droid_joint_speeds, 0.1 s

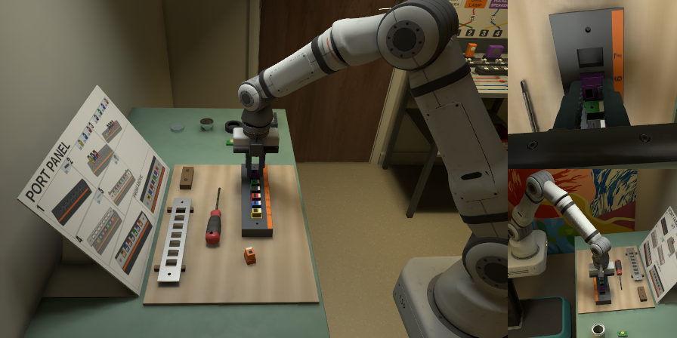R joints 43 33 96 0 51 48, 467 -381 68, -1 0 -100, -100 2 1, 20. Torso joints 461. Base. Camera 529 409 674, -6 -80 -60, -100 5 3

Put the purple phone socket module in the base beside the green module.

[0.00, 0.02, 0.03, 0.00, -0.06, 0.00, 1.00, 0.000, 0.000, 0.000, 0.00]
